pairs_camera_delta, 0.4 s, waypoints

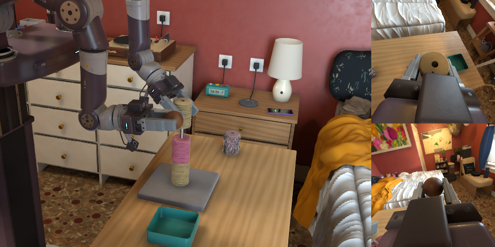R -27 -7 1086, 95 6 -30, -30 38 -87, 47. L 2 -29 1301, 62 75 -22, -62 31 -72, 59. Base. Camera 776, 4 -91 -41

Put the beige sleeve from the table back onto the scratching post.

R: position x=+1 y=+0 z=+0 grip=-10 | L: position x=-2 y=+36 z=+18 grip=-10 | base forward=+0 left=+0 turn_left=+0.0
